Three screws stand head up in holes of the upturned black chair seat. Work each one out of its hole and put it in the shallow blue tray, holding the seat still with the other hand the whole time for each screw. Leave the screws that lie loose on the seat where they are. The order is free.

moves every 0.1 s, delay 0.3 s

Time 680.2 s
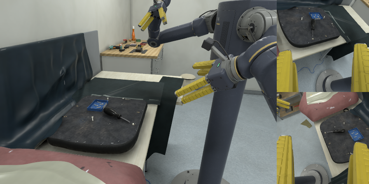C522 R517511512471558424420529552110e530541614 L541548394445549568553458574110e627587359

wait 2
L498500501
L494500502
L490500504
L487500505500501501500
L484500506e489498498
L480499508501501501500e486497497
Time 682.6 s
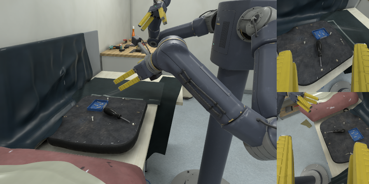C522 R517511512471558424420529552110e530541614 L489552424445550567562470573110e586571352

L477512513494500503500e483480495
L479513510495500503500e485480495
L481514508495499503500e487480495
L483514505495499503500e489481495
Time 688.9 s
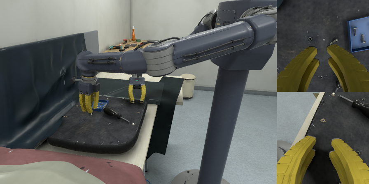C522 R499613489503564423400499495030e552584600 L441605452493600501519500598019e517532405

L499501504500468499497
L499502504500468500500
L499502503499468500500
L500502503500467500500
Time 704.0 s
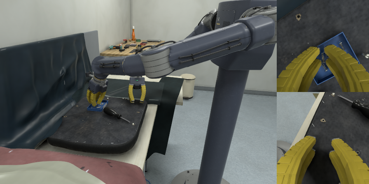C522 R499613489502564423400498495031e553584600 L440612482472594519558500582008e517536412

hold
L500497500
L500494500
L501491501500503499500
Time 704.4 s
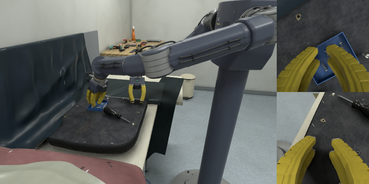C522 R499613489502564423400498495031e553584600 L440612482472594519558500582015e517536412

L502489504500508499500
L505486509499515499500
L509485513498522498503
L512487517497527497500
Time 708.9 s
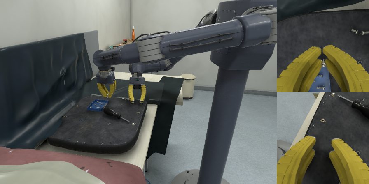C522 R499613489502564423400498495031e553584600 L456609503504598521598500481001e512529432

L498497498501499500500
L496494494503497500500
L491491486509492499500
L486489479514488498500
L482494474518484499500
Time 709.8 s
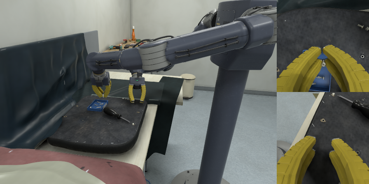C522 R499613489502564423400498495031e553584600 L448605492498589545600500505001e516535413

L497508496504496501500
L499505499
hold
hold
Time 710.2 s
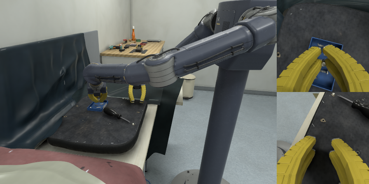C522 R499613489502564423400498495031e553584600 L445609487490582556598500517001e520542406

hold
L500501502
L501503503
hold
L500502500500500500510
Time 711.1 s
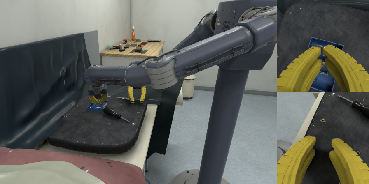C522 R499613489502564423400498495031e553584600 L445610487490582556598500518001e521543406

hold
L500499500
L500497500
L500494499
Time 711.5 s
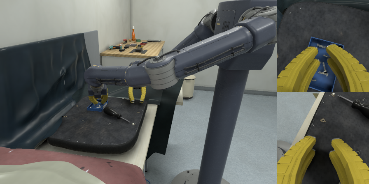C522 R499613489502564423400498495031e553584600 L445611487490582556598500518015e521544406

L503491495498498500500
L508488490496495499500
L517486481492489498500e505485470
L526486472488484496503
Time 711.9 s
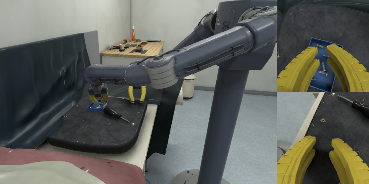C522 R499613489502564423400498495031e553584600 L446608486489583555598500519015e521542404

L532488465487481494500
L535494462486480493504
L536499460486480492500
L536502461486480490500
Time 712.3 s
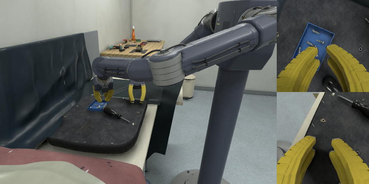C522 R499613489502564423400498495031e553584600 L456602475483590539592500540015e523533390

L536505461486480488500
L536508462487480488500
L533511465489481489500
L528514471491484489500
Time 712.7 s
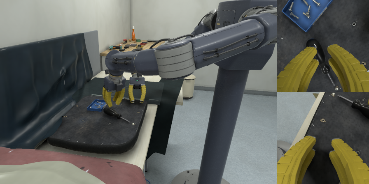C522 R499613489502564423400498495031e553584600 L470602460485597518578500562020e526527381

L518514480494489492500
L510511489496494495500
L504506496
hold
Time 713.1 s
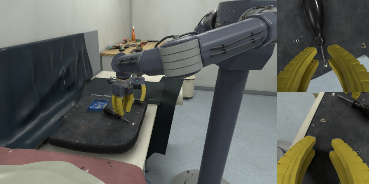C522 R499613489502564423400498495031e553584600 L483608446498600502559500581020e529524375

hold
L501505500500499500500
L502510499500498500500
L502514498
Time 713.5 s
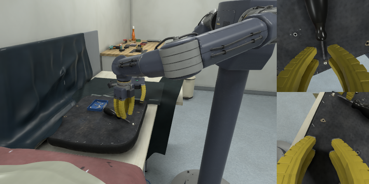C522 R499613489502564423400498495031e553584600 L484609445500600500557500582020e529525376

L502514499
L502511499
L501508499
L500505499
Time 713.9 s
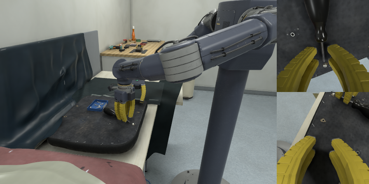C522 R499613489502564423400498495031e553584600 L485613444500600500556500583020e530527376

L500503500
hold
hold
L500501500500500500490
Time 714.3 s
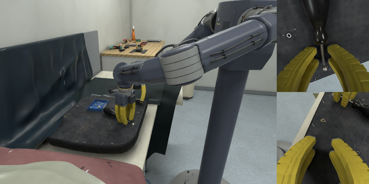C522 R499613489502564423400498495031e553584600 L486616444500600500556500583020e530529376

L500501500500500500490
L500501500500500500490
hold
L500501500500500499490
L499500500500500500488
hold
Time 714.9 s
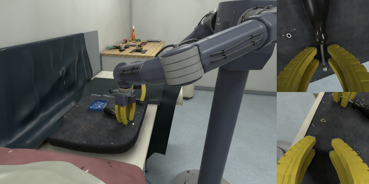C522 R499613489502564423400498495031e553584600 L486616444499600500556501583019e530529376

L500500500
hold
hold
hold
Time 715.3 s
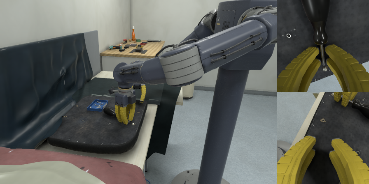C522 R499613489502564423400498495031e553584600 L486617444500600500556501583008e530529376

hold
L498500499500501499500
L496501497500503499500
L492501494500507500500
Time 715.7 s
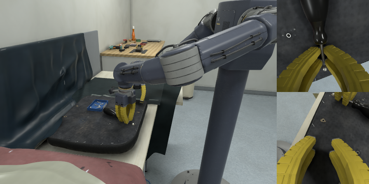C522 R499613489502564423400498495031e553584600 L486616444499600500556501583003e530529376

L488501490500512500500
L486500487500515500500
L485500487500516500500
L487501489500514500500
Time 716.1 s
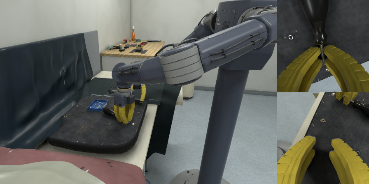C522 R499613489502564423400498495031e553584600 L483616442500600500562500578003e530528376

L490501492500509500500
L494501495500505501513
hold
hold
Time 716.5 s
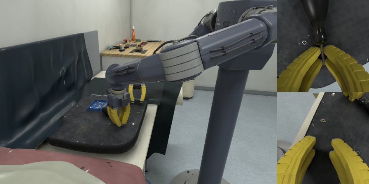C522 R499613489502564423400498495031e553584600 L478616438500600500578500563003e529526376

hold
hold
hold
L501499500500500500495
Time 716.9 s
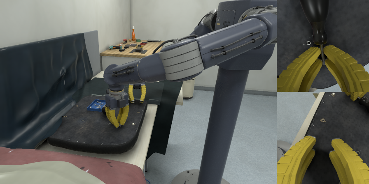C522 R499613489502564423400498495031e553584600 L477616437499600500579500561008e529526376

L505495501
L512491503501500500494
L521488506502500501500
L527491507502500501500
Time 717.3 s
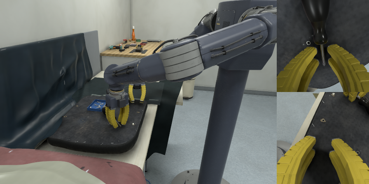C522 R499613489502564423400498495031e553584600 L477616437499600500579500561020e530526375

L529496508502500501500
L524501506502500501500
L516503504
L508503502
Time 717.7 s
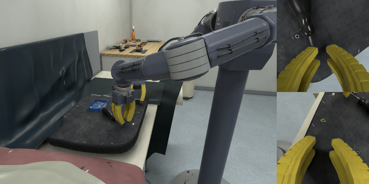C522 R499613489502564423400498495031e553584600 L485612439498600502579500561015e532524371

hold
hold
hold
L499506501
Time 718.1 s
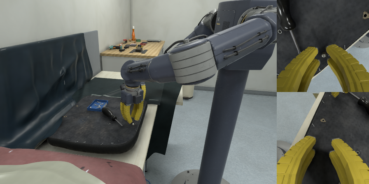C522 R499613489502564423400498495031e553584600 L493613441497600504579500561015e535525368

L499512501
L499513500
L499510500500500500493
L500506500
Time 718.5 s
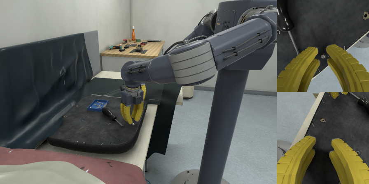C522 R499613489502564423400498495031e553584600 L493614441497600504579500561015e535526368

L500505500
hold
hold
hold
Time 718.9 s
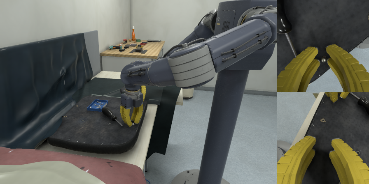C522 R499613489502564423400498495031e553584600 L493617441497600504579500561015e535528369

L500504500501496500500
L499504498501478500500
L497504496500459500497
L497504493500447500500
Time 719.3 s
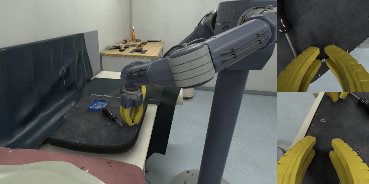C522 R499613489502564423400498495031e553584600 L492617441497600504578500562009e535528369

L498504492501442500500
L499504491500440500500
L501504491500440500500
L502504491500440500500
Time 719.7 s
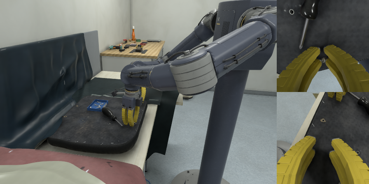C522 R499613489502564423400498495031e553584600 L491617439495600501529500596006e536532368

L504504492499440500500
L505504492499440500500
L507504493499440500500
L508505495499440500500
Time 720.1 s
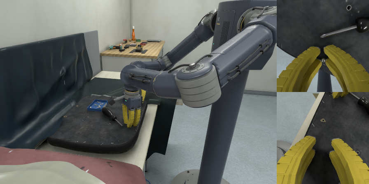C522 R499613489502564423400498495031e553584600 L492617436496600497436500577006e541542367

L508505496499440500500
L509504498499441499500
L509504500499441499500
L508505501499443499500
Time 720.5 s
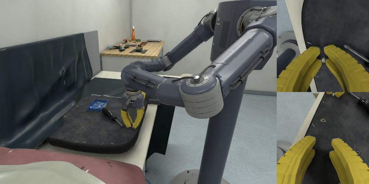C522 R499613489502564423400498495031e553584600 L494617435499600495400499510006e544548367

L507505502500449499508
L505505501500465499500
L503505500499482499500
L502505499499492499500
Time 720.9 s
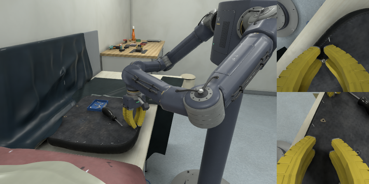C522 R499613489502564423400498495031e553584600 L497617436503600496427500432006e548557369

hold
hold
hold
hold
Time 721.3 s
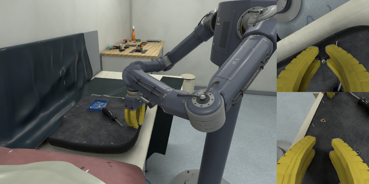C522 R499613489502564423400498495031e553584600 L498617436503600498446500416013e550561370

L499501498499522499500
L496498497499544499500
L493498497500555499500e484466492
L492498497500558499500e485465493
L492499498500560500500e488472495
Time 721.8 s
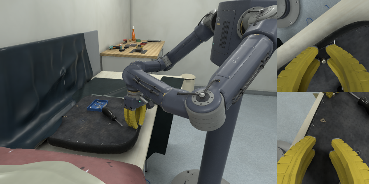C522 R499613489502564423400498495031e553584600 L498617436503600496429499429015e549560370

L493500500500560500500
L493500502500559500500
L493499503500559500500
L493499505500560499500
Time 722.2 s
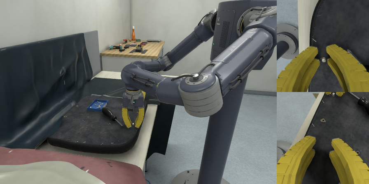C522 R499613489502564423400498495031e553584600 L494617435499600495402500519015e542545367

L495500506500560499500
L496500507501559500500
L498500507501559500500
L500500507500560500500
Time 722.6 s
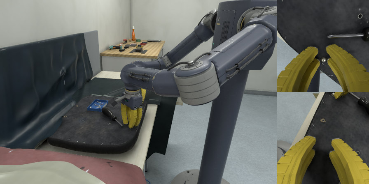C522 R499613489502564423400498495031e553584600 L492616437496600496444501583015e539538367

L501500508500560500500
L503500507500560499500
L504500506500559499500
L505500504501555500500
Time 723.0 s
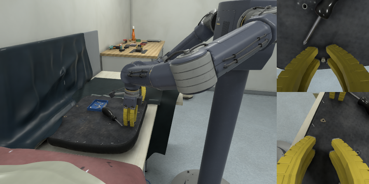C522 R499613489502564423400498495031e553584600 L491616440495600501529501596015e536531368

L506500503501551500500
L506500502500552500500
L506500501500556500500
L507501499500559499500
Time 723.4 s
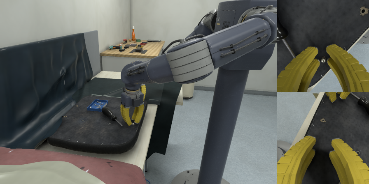C522 R499613489502564423400498495031e553584600 L493616442497600505591500541015e534525369

L507502497500560499500
L506503496500560500500
L506504495500559500500
L505504494499557499500
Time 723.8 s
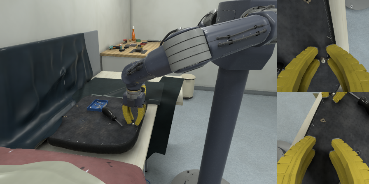C522 R499613489502564423400498495031e553584600 L496617442502600505591500459015e531518371

L503504493499555499492
L501504494500542499500
L501504497500524499500
L500504499500511500500
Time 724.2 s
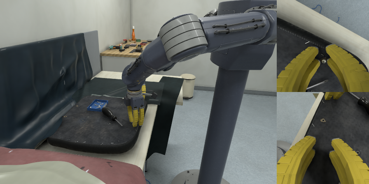C522 R499613489502564423400498495031e553584600 L498617439505600501519500402015e528510375

hold
L500503500
hold
hold
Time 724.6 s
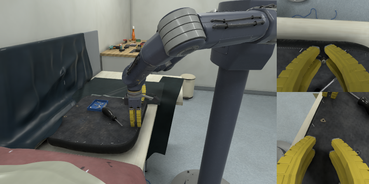C522 R499613489502564423400498495031e553584600 L498617438504600500496500400008e527508375

hold
L500503503500478499500
L499503506500456499500
L497503507500444499500
L496503507500440500500
